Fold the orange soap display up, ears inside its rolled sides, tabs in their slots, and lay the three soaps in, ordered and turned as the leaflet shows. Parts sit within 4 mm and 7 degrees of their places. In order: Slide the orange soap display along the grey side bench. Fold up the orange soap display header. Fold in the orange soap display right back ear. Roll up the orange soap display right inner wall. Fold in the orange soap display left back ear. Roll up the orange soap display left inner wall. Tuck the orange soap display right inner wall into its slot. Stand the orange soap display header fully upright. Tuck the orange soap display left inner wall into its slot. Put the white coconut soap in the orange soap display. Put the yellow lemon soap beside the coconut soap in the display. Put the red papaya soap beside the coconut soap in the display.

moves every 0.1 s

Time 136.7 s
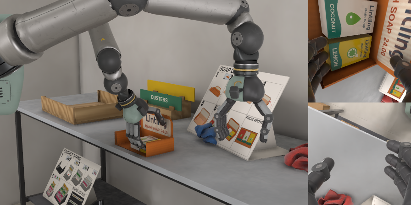C511 R556573511500600500408500540080t500451645i523548647m500548647r477547647e485489489 L498600611547581535564441549096t500557645i523444647m500444647r477444647e444492637

hold
L498499499
L493494496
L488488493
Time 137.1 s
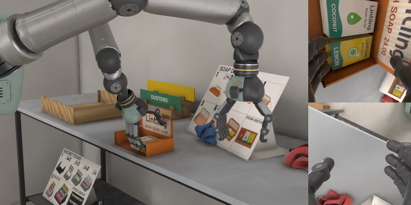C511 R556573511500600500408500540080t500451645i523548647m500548647r477547647e485489489 L497599610547581535564441549096t500557645i523444647m500444647r477444647e444492636

L488476494
L491466498500497500500e489473495
L495464510498483502500e486466486
L498466520496467504500e487471481
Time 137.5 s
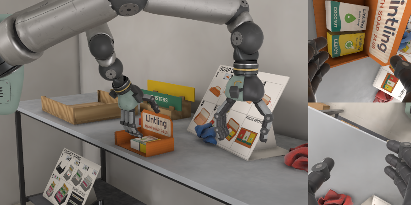C511 R556572511500600500408500540080t500451645i523548647m500548647r477547647e485489489 L493587610542582539559442556096t500557645i523444647m500444647r477444647e439481633

L501469527494458504500e490480484
L502471530493455504500e493487488
L502471533492455503500e496493494
L501472535492454501500e497496496
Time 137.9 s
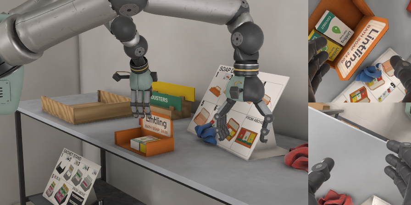C511 R556573511500600500408500540080t500451645i523548647m500548647r477547647e485489489 L493574623508588547513453587096t500557645i523444647m500444647r477444647e435473629

L500477537492455499500e500500501
L500482539492455498500e503505507
L500493539493456496500e506511515
L500502537494456494500e506514521
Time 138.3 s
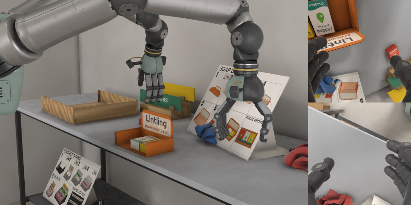C511 R556572511500600500408500540080t500451645i523548647m500548647r477547647e485489489 L493567639483593532452464580096t500557645i523444647m500444647r477444647e435474633

L499508538495455494500e505519529
L498510541495455493500e503520537
L497512542496456493500e497517539
L497512542496456492500e494516541
